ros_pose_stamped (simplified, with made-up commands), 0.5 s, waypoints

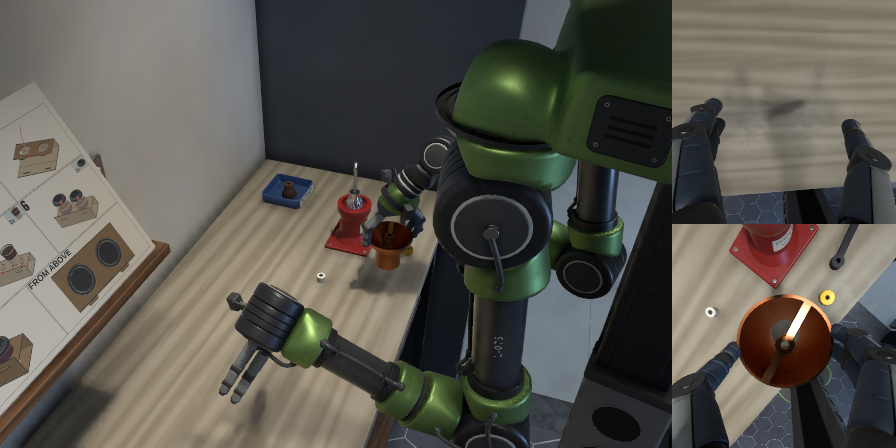R 406 -211 126, 20 -14 -97, -56 -83 1, 95, tips 0 -56 145, 12 57 147, -12 56 146. L 419 243 150, 38 3 -93, 9 -100 1, 126, tips 0 75 145, 12 -74 147, -12 -74 147. Base. Camera -71 783 976, 42 -68 -60, -85 -53 1
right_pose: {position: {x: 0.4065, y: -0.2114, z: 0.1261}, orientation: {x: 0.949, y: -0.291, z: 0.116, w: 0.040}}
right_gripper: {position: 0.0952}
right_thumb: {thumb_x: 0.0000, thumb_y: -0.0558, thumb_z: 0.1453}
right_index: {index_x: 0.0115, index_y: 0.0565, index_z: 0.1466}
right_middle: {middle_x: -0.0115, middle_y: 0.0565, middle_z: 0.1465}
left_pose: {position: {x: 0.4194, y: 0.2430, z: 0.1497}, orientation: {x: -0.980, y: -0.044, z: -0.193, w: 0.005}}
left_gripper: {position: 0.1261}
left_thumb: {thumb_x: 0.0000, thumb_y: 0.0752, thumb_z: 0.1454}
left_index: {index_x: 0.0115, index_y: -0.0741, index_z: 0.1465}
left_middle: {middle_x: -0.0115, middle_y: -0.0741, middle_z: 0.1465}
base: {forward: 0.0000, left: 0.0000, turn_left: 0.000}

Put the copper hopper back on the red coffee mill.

right_pose: {position: {x: 0.4923, y: -0.2626, z: 0.2973}, orientation: {x: 0.924, y: -0.361, z: 0.113, w: 0.047}}
right_gripper: {position: 0.0805}
right_thumb: {thumb_x: 0.0000, thumb_y: -0.0379, thumb_z: 0.1458}
right_index: {index_x: 0.0115, index_y: 0.0406, index_z: 0.1476}
right_middle: {middle_x: -0.0115, middle_y: 0.0413, middle_z: 0.1475}
left_pose: {position: {x: 0.4197, y: 0.2430, z: 0.1494}, orientation: {x: -0.980, y: -0.044, z: -0.193, w: 0.005}}
base: {forward: 0.0001, left: -0.0001, turn_left: 0.000}
